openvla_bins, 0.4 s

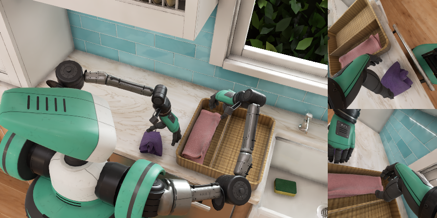R 222 10 1340, -12 59 80, -60 -69 41, 44, tips 15 17 124, 21 77 125, 4 76 126, -12 77 121, -27 78 109. L -10 114 1347, -42 56 72, -88 -46 -15, 96, tips 15 12 123, 21 -105 124, 4 -106 125, -13 -107 122, -29 -104 102. Base. Camera 2030, 2 -69 -72

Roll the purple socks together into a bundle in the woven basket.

128 128 128 128 128 128 118 128 128 128 128 128 128 128 128 128 128 128 128 128 128 128 121 123 126 121 149 108 255 128 128 128 128 128 128 128 128 128 128 128 128 128 128 128 128 128 128
